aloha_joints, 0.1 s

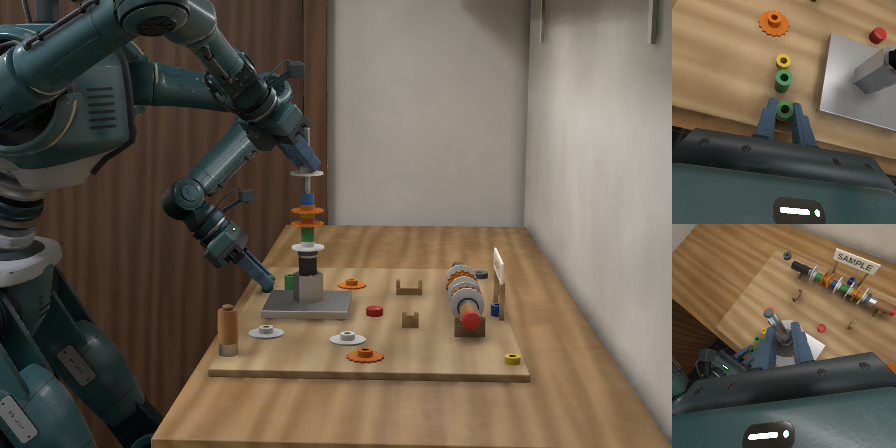R joints 119 31 -116 124 -118 39 65, 447 8 261, 50 50 -71, 71 -70 0, 21. L joints 85 23 -137 132 -165 90 136, 362 126 33, 70 5 -71, 7 -100 -1, 21. Torso joints 360. Base. Camera 608 -1625 453, -7 98 -18, 100 7 0
[1.479, 0.394, -2.389, 2.297, -2.876, 1.575, 2.368, 0.19, 2.080, 0.546, -2.024, 2.160, -2.051, 0.688, 1.142, 0.19, 0.360, 0.000, 0.000, 0.000]

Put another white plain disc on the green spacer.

[1.479, 0.394, -2.389, 2.296, -2.876, 1.575, 2.368, 0.00, 1.996, 0.543, -2.030, 2.164, -2.174, 0.703, 1.199, 0.33, 0.360, 0.000, 0.000, 0.000]
